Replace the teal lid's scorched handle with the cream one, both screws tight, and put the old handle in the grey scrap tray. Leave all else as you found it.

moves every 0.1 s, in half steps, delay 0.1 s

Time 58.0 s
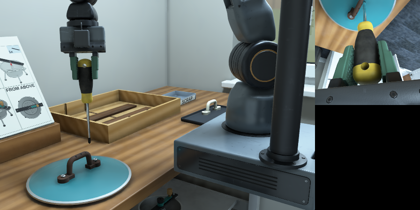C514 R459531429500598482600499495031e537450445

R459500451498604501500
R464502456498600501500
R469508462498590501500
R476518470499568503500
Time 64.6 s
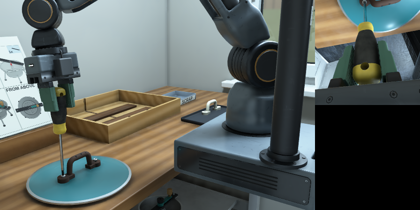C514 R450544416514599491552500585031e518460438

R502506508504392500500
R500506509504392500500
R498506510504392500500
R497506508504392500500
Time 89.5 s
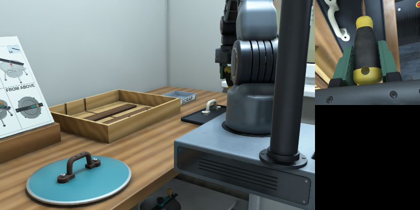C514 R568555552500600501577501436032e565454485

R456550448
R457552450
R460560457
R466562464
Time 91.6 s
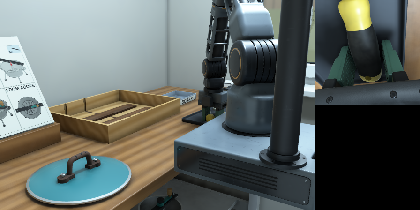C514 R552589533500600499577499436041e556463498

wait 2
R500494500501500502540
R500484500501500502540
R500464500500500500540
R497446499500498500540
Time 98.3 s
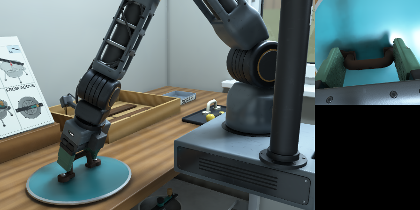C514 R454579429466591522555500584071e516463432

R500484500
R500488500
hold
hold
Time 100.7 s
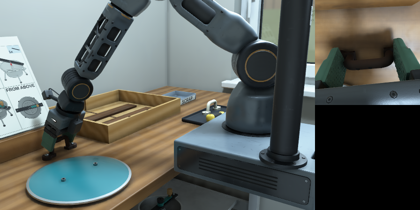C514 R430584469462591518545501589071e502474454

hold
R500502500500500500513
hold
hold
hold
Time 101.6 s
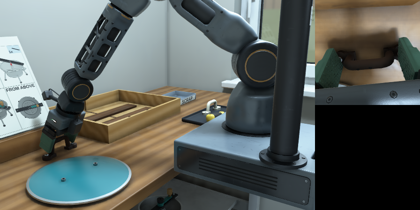C514 R430585469462591517545502589084e502474454

R504494498
R509484495
R519470493
R527458491
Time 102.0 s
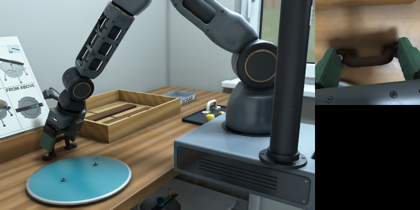C514 R430583469462591517545502589084e503472454

R537448497499500498500
R546442510
R562444533498502496500
R575450554496504497500
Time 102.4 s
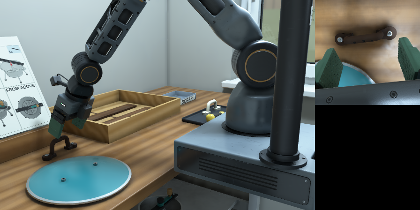C514 R438572469462591517545502589084e513463454

R586458568496506497500
R596464574497506495500
R600470577497504495500
R599474580498504496500
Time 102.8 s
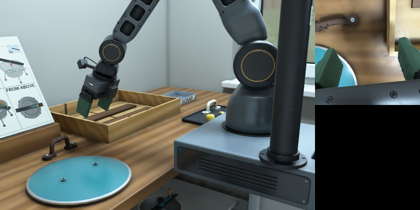C514 R457562482465592516548503587084e529453458

R599480580498506496500
R602484581500506496500
R602486581500506496500
R599490580501506497500
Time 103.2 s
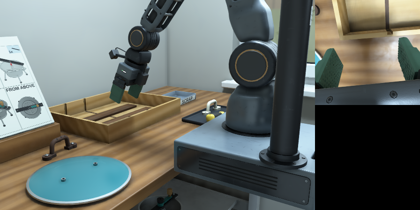C514 R479557499467593516552504586084e544448460

R602496581501506497500
R602500581501506497500
R602504581501506497500
R602508581501506497500
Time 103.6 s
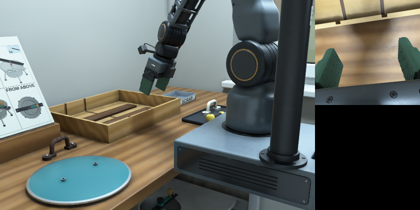C514 R503556518469593517555504583084e553447463

R602514581504506498500
R602518581
R602520581504506498500
R603524582504506500500
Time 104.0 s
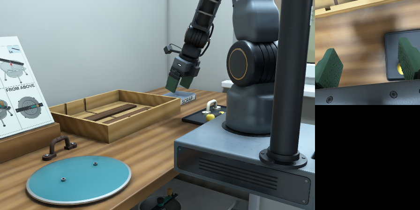C514 R522558532469593518558503582084e555448469

R602530581504506500500
R601534579504506500500
R597538576504506500500
R590542571503504501500
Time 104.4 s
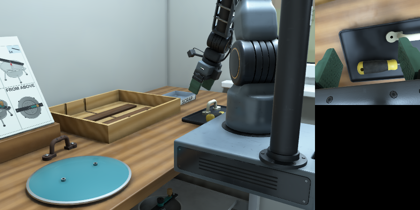C514 R546565551469592523562501579084e563455487

R575544558503504501500
R557542545503504501500
R532532527
R515522512
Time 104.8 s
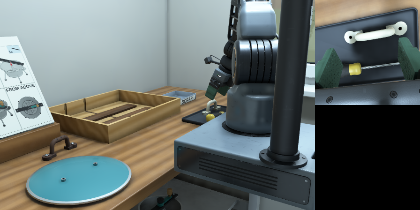C514 R560573562468591525563501577084e568461496

R506512504
hold
hold
hold
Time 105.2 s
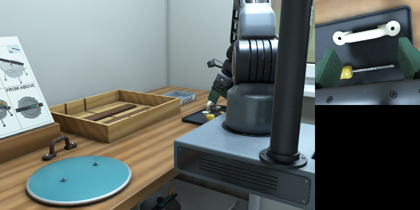C514 R562576564468591525564501577084e569464499

R497500499
R494504501
R488510504502498499500
R484516508
R478520514
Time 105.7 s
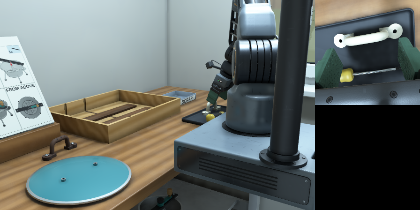C514 R560578564469591526563500578084e568465500

R474524515
R480522514
R486516512
R490510507
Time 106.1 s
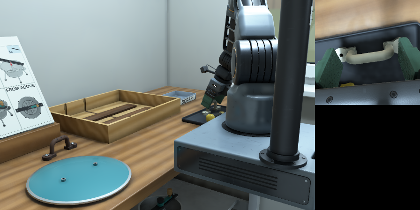C514 R555582567469591526563500578084e567468504

R495506503
hold
R498500501
hold
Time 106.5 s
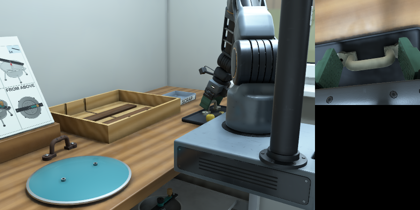C514 R554583568469591526563500578084e566469505

hold
R500500500500500500460
R500500500500500500460
R500500500500500500460
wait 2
R500500500500500500460
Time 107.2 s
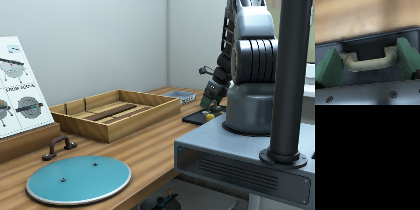C514 R554583568469591526563500578072e566469505

R500500500500500500490
R500500500500500500490
R500500500500500500490
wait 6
R500492500
R500482500
R496468497
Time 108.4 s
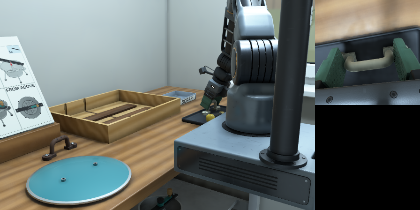C514 R554583568469591526563500578071e566469505

R489458492497500499500
R469456480495498496500
R449462466495498494500
R427476450494500492500
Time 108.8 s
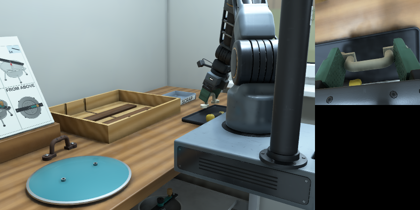C514 R550573565470593524563500578071e562462497

R414488436493500490500
R407492428493498490500
R407494424494498492500
R411496422494498492500
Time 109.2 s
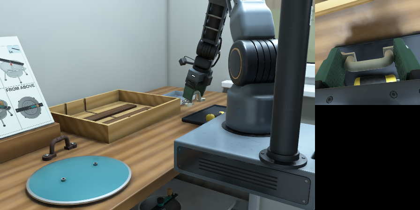C514 R533571553477595519562499578071e554457490

R414496420495498494500
R416496419495498496500
R419498416494500496500
R424498413495500498500
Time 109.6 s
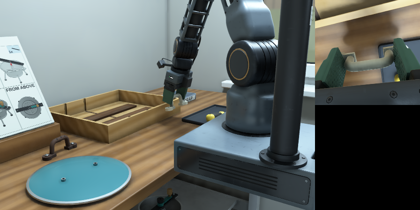C514 R512570533483597515561498580071e544453479

R427498409497498499500
R429498408
R431500405
R437502402496498502500
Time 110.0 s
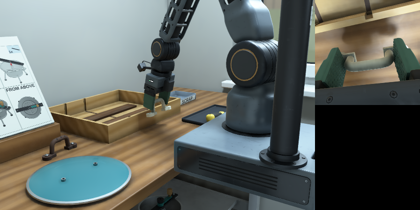C514 R498569515484598514560498580071e540452472

R438500401497498504500
R441500398500500504500
R444502394501500506500
R448504394502498508500
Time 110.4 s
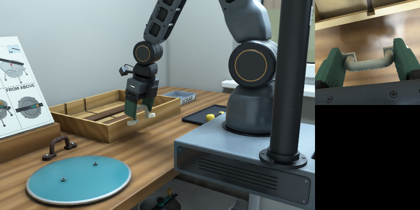C514 R484570491482597515559499581071e535451461

R452504392502498508500
R456504388504498507500
R459504384505498509500
R462506382505500511500
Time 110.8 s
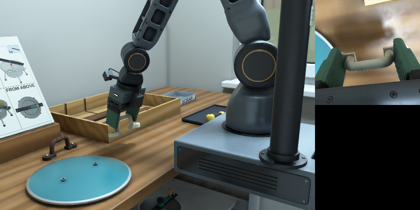C514 R475570470477596517558499581071e532451454

R465508388505500513500
R468512397504498512500
R472516409505498509500
R474520432503500505500
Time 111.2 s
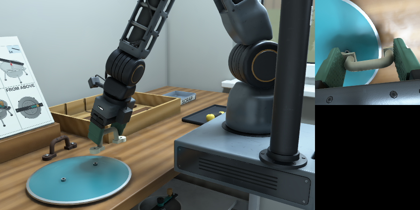C514 R467572446469593521557500582071e527454443

R479520455
R485516476
R492510488
R497504495
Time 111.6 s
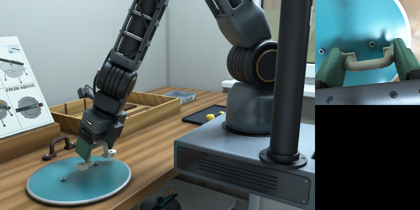C514 R463576435467592523557500582071e521458436

R499500498501500502500
hold
hold
R495500498
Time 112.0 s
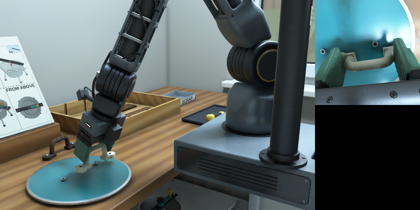C514 R462576434466591523557500582071e521458435

R487500493501500497500
R476500483501502497500
R469502478501502497500
R469504478
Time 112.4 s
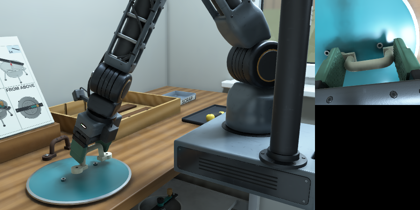C514 R459576433467592524558499582071e519459434

R474504484501500497500
R485508492
R494512496
R499510498
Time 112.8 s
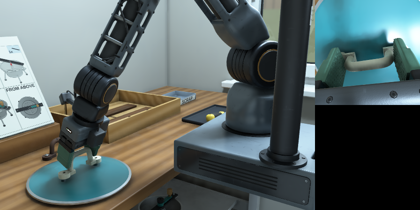C514 R454578429469592525558498582071e515463432

R500508500
R501506502
R500504500
hold
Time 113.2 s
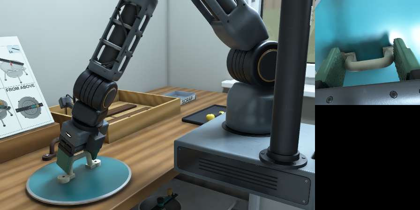C514 R454580429469592525558498582071e514464432

R500502500
hold
hold
R500502500500502500513
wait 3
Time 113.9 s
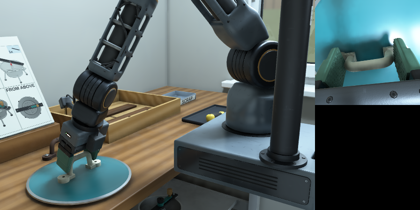C514 R454580429469592525558497581071e514464432

hold
hold
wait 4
R502498499
R504494498
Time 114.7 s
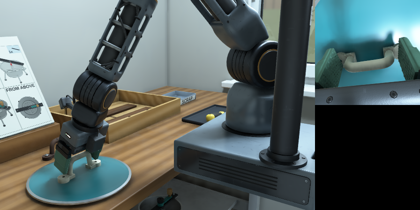C514 R454580429469592525559497581084e514464432

R509484495
R515474490
R520470486
R519468484
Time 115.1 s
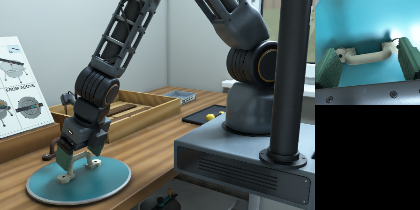C514 R456576427469592525559498581084e519461432

R516472487
R510482493
R505492497
R502496499
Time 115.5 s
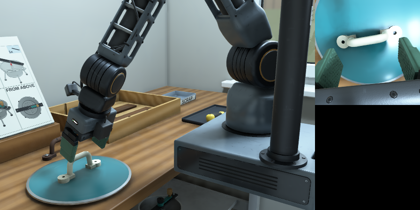C514 R459571425469592525558497581084e523458432

hold
hold
hold
R491502509501492497460
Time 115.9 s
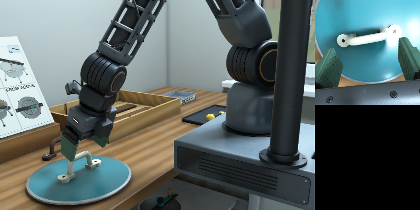C514 R459571425469592525558497581084e523458432

R480502517502482490460
R463502533503468483460
R448504547502456477460
R442504554501448475460
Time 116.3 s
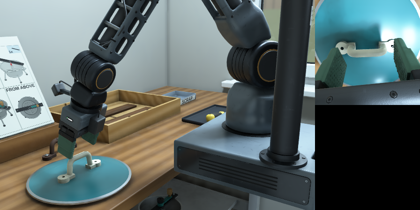C514 R451571431476595519538491592063e518460436

R440504553499444476460
R438504554499442476464
R433506561496438475500
R430508565494434476500
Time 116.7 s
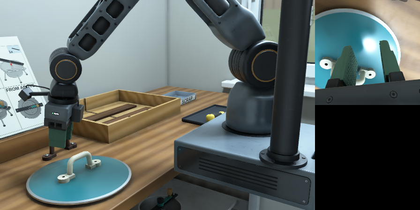C514 R437572443488599508493491599027e507468444

R435516558494440479500
R444526549494450483500
R460536536495468491500
R476536523498484496500
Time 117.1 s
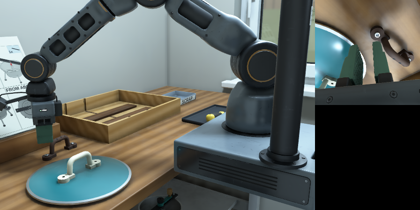C514 R425578454500600500458500591018e496482451

R488528511500492500500
R493518504
R498508501
hold
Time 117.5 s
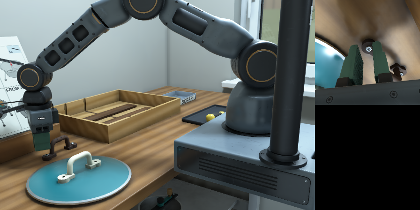C514 R423582456500600500455500589018e494486452

R500500500
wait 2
R500504500
R500510500
R497518499
